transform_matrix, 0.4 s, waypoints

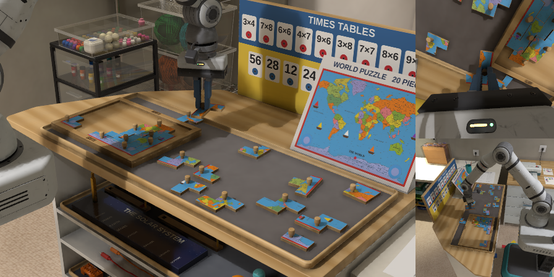R 592 -65 98, -1 0 -100, -57 82 0, 10. Base. Camera -355 -1034 667, 63 64 -44, 71 -71 0
matrix: -0.824 -0.567 -0.005 0.592 -0.567 0.824 -0.004 -0.065 0.006 0.000 -1.000 0.098; gripper: 0.010
base: 0.000 0.000 0.000

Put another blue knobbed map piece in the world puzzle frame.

matrix: -0.994 -0.107 -0.007 0.585 -0.107 0.994 -0.002 -0.046 0.007 -0.001 -1.000 0.099; gripper: 0.006
